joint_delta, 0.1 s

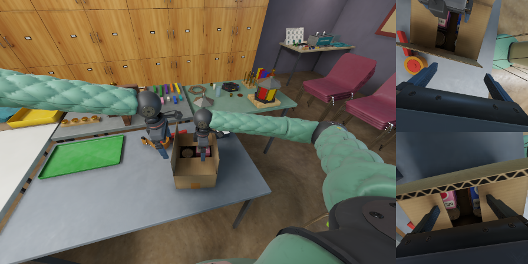R joints 56 52 -71 122 67 -93 -9, 623 -205 143, 0 0 -100, -96 27 0, 110. L joints 104 29 -111 123 93 -62 -15, 587 -33 280, 0 -16 -99, -96 27 -4, 110. Torso joints 747. Base. Camera 143 -27 752, 69 -22 -68, -31 -95 0

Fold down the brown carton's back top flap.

R499501499499499502499501 L473521497466523512433500 B500500500
